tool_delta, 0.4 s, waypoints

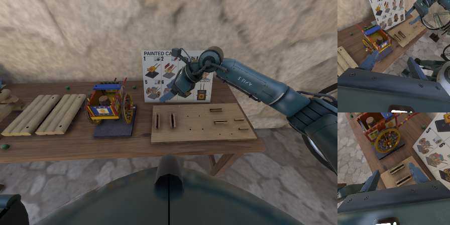R -9 324 405, -64 74 21, 31 0 95, 80. L -384 172 216, 59 64 49, 63 0 -77, 80. Base. Head 0 48. Camera 545, 0 74 67, 100 0 0

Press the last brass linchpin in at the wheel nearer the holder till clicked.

done
